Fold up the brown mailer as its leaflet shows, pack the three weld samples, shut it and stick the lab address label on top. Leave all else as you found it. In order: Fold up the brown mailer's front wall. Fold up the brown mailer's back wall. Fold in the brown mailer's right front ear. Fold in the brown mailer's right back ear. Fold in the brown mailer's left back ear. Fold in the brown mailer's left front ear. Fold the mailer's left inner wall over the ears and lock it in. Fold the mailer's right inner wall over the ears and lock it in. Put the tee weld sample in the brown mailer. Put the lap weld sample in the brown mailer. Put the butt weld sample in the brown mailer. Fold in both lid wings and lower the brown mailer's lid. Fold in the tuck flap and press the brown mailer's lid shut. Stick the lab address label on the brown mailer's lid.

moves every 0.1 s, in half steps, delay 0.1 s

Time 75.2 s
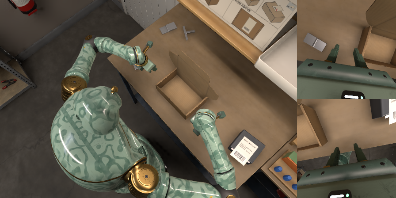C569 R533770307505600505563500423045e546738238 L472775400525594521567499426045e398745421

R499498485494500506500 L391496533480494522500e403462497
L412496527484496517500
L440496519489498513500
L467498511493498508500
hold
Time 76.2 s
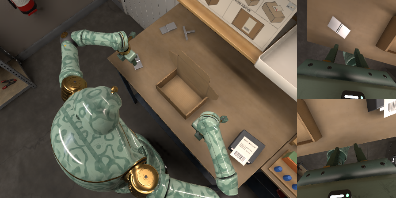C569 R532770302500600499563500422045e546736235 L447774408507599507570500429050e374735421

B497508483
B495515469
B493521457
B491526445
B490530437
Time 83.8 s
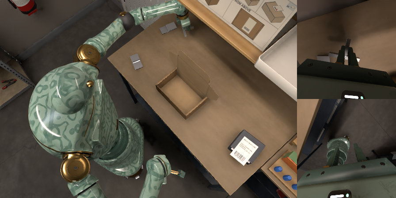C569 R484770264499600500500500400045e452736204 L525790466523597505520500402011e439741453

L407480441496482509500
L399484434494480510500
L397484430494480510500
L393484428494480510500
L395484427495480512500
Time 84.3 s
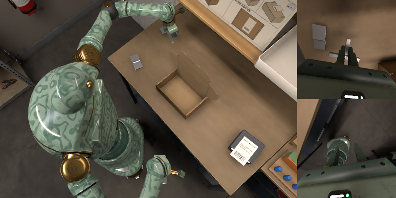C569 R484770264499600500500500400045e452736204 L504785452517598506534500406011e423731461

L403484420494478510500
L413482413496478509500
L430482404497478506500
L450484393497478506500
L475486386497480504500
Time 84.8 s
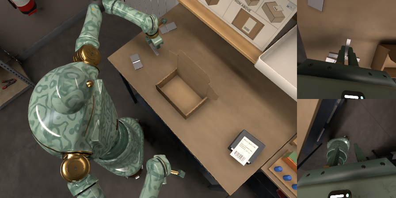C569 R484770264499600500500500400045e452736204 L481780431509599506552500414011e413721464

L498488381498484501500
L520490380501488497500
L535492384503490496500
L549496388503492494500
L559498394505496493500e621512426
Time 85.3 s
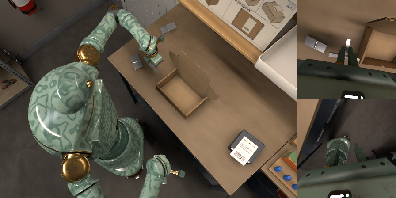C569 R484770264500600500500500400045e452736204 L483778399509599508563500422011e443739452

L565500397505498493500e615484423
L569500400506500490500e603474417
L569502400506500490500e592472412
L565500406504500491500
L552500424503500494500
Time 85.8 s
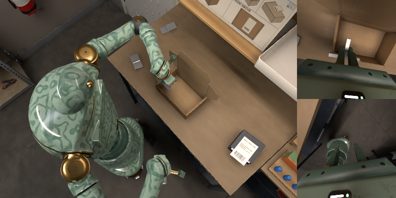C569 R484770264500600500500500400045e452736204 L498778375515598514564501423011e465735434

L537502446502500495500
L521500471
hold
hold
hold
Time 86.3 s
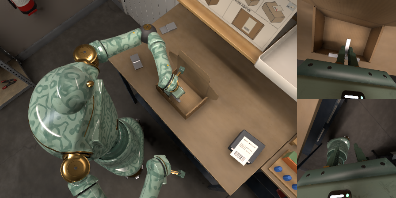C569 R484770264499600500500500400045e452736204 L507778362519597516564500423011e474733422

hold
L498500501
hold
L499500503
hold
hold
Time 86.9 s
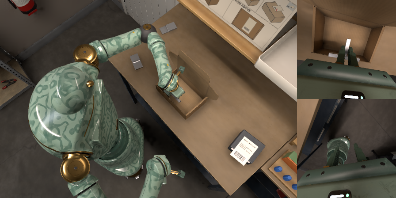C569 R484770264499600500500500400045e452736204 L507779363519597516564500423011e473734422

hold
L498520501
L499544503
L500570504e484560500
L500586504e478572498
L499578503e480562497
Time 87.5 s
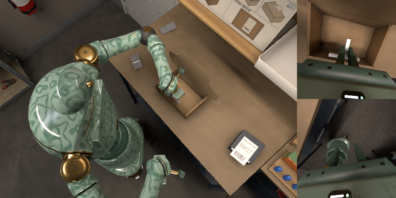C569 R484770264499600500500500400045e452736204 L507787363518597516564500423011e472740422

L498562501
L499544498
L499532498499500498513
L499516498
L498504501500500500500
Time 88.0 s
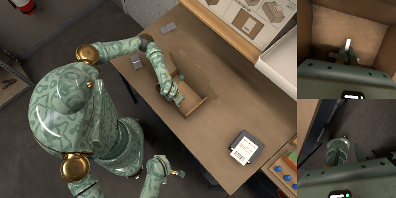C569 R484770264499600500500500400045e452736204 L507802363519597516564500423019e468752421

hold
L498494501
L500474500
L500448500
L500418500
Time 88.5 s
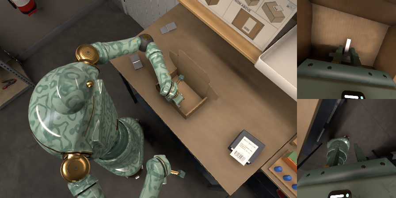C569 R484770264499600500500500400045e452736204 L507800363519597516564500423024e469749422

L498402501
L494408506e515436510
L488428516499500503500e502450517
L479452529497500504500e489466531
L469470544497500504500e475476547
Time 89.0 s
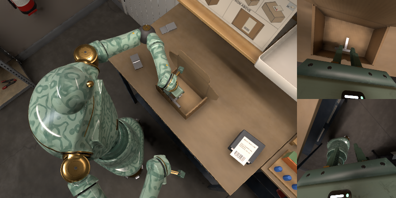C569 R484770264499600500500500400045e452736204 L506780365519597515564500423024e472736424

L453486564497500506500e454490567
L441494584495498507500e433496583
L430502599493498508500e411500593
L428504602494500510504e397498591
L431504605494502510500
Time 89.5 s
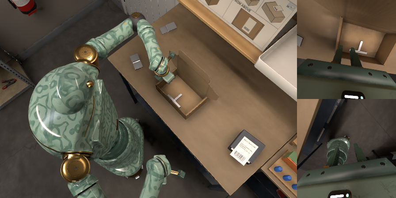C569 R484770264499600500500500400045e452736204 L493776382514598511564499423024e458733442

L435504607495502507514
L445506613497504506500
L458506620497508506523
L477508623498510505500
L495508625501514502515
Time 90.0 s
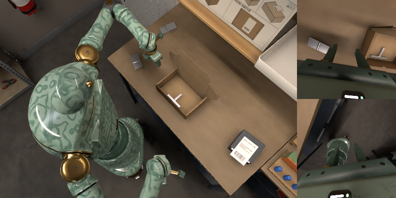C569 R484770264499600500500500400045e452736204 L478778414508600505561499420065e419725463

L510512624503516496500
L521516625503518494505
L533520621507520492500
L542524621508522489500
L549528617509522486500
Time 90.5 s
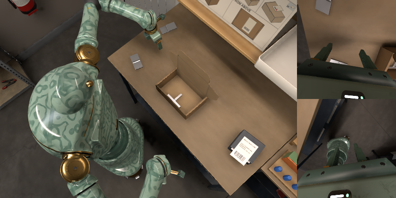C569 R484770264500600500500500400045e452736204 L481781443511599506550499413085e407718464

L550530614509518486500
L551532613505514488500
L549532605504510491500
L540530587504506495500
L528524560
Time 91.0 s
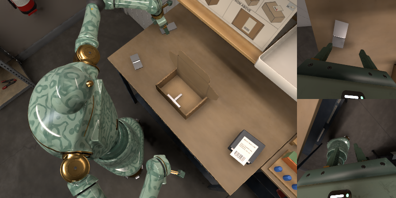C569 R484770264500600500500500400045e452736204 L495790475522597508536499407085e413723463

L516512530
hold
hold
L501500497
L501504497
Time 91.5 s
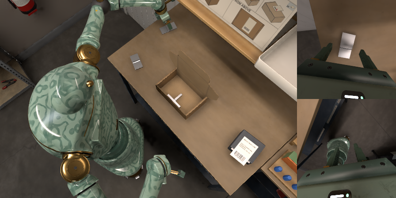C569 R484770264500600500500500400045e452736204 L498792481522597509535500406085e416725463

L501518497
L500532496500498500500
L499540498
L500540500
L500534500
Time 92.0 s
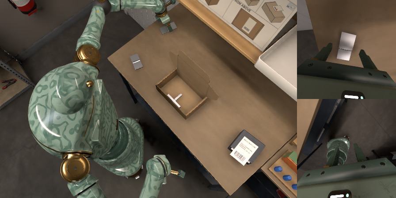C569 R484770264499600500500500400045e452736204 L498798481522597509536500407085e417726463

L499524498499500498460
L497514499500500500460
L498504501500500500460
L500498500500500500460
L500498500500500500490
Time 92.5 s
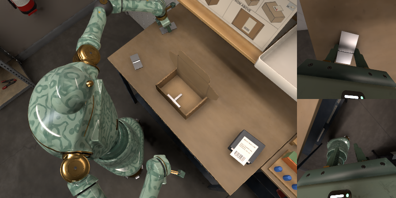C569 R484770264500600500500500400045e452736204 L498804481522597509536500407050e418728463

L499498498500500500490
L499498498500500500490
hold
L500496500
L500476500
L499454498
L493440488500498500500
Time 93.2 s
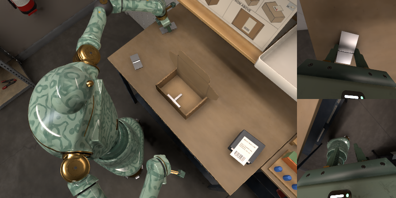C569 R484770264499600500500500400045e452736204 L498801481522597509536500407050e417727463

L487438475498496501500
L480446459497494504500
L473458442497492506500
L464470420495488507500
L454476402494486510500
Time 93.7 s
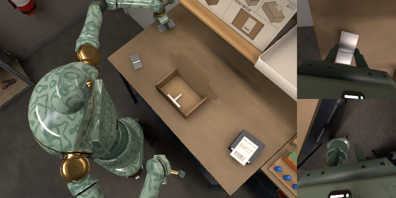C569 R484770264499600500500500400045e452736204 L493788471519598509541500409050e411721464

L450478390494486510500
L450478386494484510500
L454480384494484510500
L457480382494484510500
L465482380495486507500
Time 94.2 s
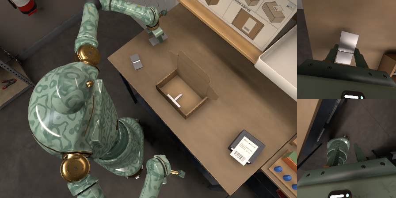C569 R484770264499600500500500400045e452736204 L482783446511599507552500415050e408718464

L476482379496486505500
L490484376496488502500e570540492
L506486379498490501500e593544482
L525488382502492499500e617544469
L544492388501494497500
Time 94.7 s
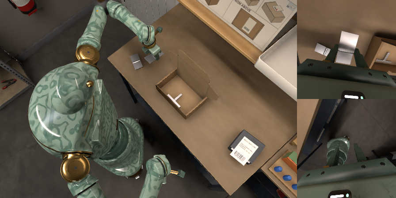C569 R484770264500600500500500400045e452736204 L479778412508600506562500422050e429728460

L562496396502498495500
L574496401503498494500
L580498407505498493500
L583500410505500493500
L586502411505500493500e588514410
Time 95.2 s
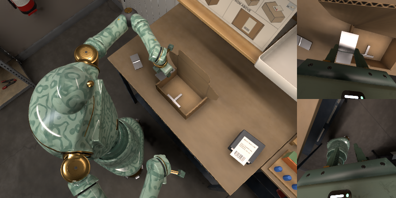C569 R484770264500600500500500400045e452736204 L496778386511599510564501423050e459734441

L587500413504500491500e576514405
L585500414504500491500e566512403
L581502418504500491500
L564502434
L547500452502502495500
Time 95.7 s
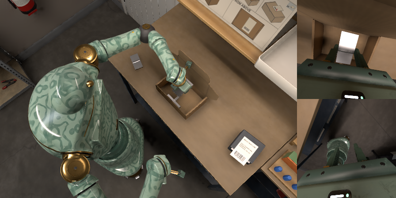C569 R484770264499600500500500400045e452736204 L516778366516598515564501423050e474736421

L523500476
L508500494
L501500502
hold
L500502500
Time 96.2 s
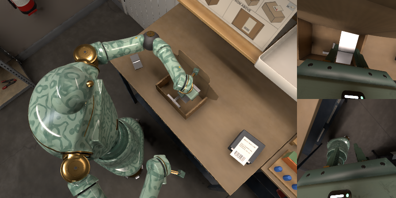C569 R484770264499600500500500400045e452736204 L522778359519597515564500423050e477736413

L500520500
L500542500
L500568500e487554493
L499586498
L499580498
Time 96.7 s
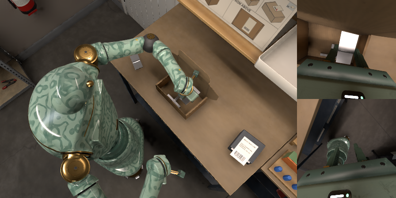C569 R484770264499600500500500400045e452736204 L523789359518597515564500423050e475746412

L500562500
L498544501
L498532501500500500512
L498516501
hold
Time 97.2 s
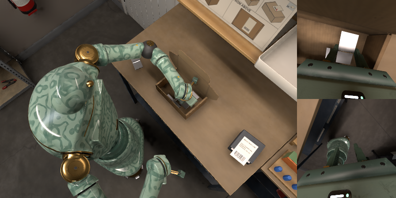C569 R484770264499600500500500400045e452736204 L523802359518597516564500423051e472752411

L500500500
L500496500
L500476500
L498452501
L497424499
L498406501
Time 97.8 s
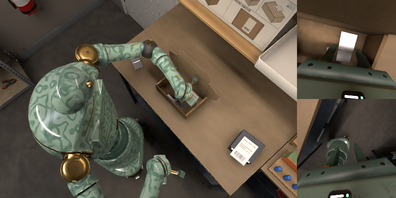C569 R484770264499600500500500400045e452736204 L523799359519597515564500423062e473750411

L495408503
L489426508499498503500
L476446515497500504500
L464462526496500505500e489478538
L446478538493500508500e477488555
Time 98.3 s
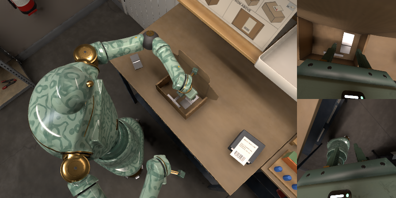C569 R484770264499600500500500400045e452736204 L520779361518597515564500423062e476736415

L428488552492500511500e464490572
L412494561491498514500e450492584
L404494567490498515500
L403494568488500516500
L406494566488500516500
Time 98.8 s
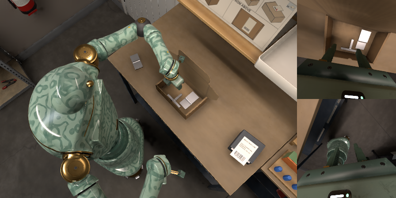C569 R484770264499600500500500400045e452736204 L499774376508599506564499423062e462733439

L424496552491500514500
L444496539494500510500
L469498519
hold
L498500501
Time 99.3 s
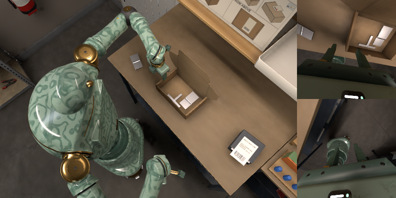C569 R484770264499600500500500400045e452736204 L485773386501600500564499423062e451731449

hold
B500500501
B501497506
B503492517
B506485531
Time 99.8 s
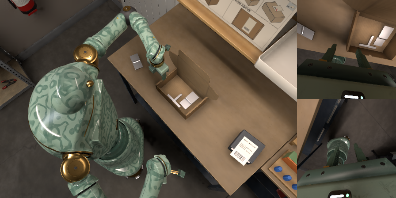C569 R485770265500600500501500400045e455736204 L484773387500600500565500424062e449731448

B508479544
B510475554
B512471564
B514468570
B515465576
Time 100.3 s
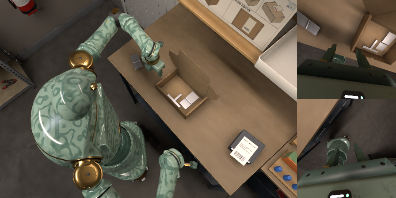C569 R498770270500600500517500401045e477736205 L478773390500600500576500435062e434731446

B516463580
B516463581
B516464578
B515466574
B514468570
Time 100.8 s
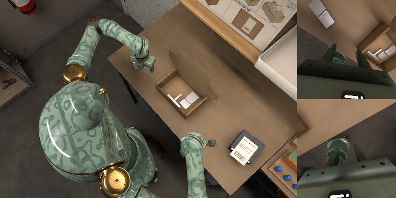C569 R520770287500600500546500411045e523736220 L464773395500600500592500462062e403731434

B511472561
B509476552
B507481541
B505487528
B503493514
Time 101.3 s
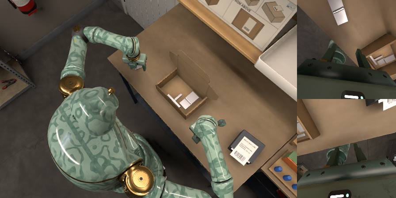C569 R530770300500600499562500421045e542736233 L456773396500600500598500479062e390731425

hold
hold
R501498502503498501500 L499500503500498500505 B500500500
R508498514509490504500 L504506516500486500500
R518498529520480507500 L510516536500472500510
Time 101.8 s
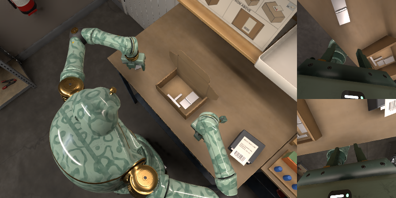C569 R532770303499600501565501424045e545737235 L455774397500600500599500483067e388731423

R528498548533468514500 L518526559500458500500
R536496563543458518500 L517532575500446500509
R542494570549460524500e478576523 L508536575500448500500
R546492573546472530500e480570543 L493538572500456500500
R548490572532500542500 L473538564502468499500
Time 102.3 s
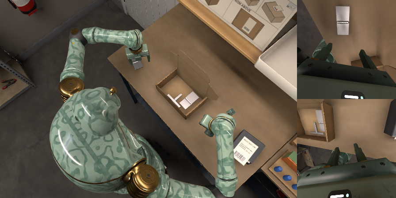C569 R541768317479593530581534452045e541753239 L458781413499600500597501523086e386733423

R548488569515530553500 L459538556502480499500
R546486560497554558500 L455532540
R542486548485568560500 L461524528
R537486539475574559500e510484527 L476512515
R535488536470576559500e507486521
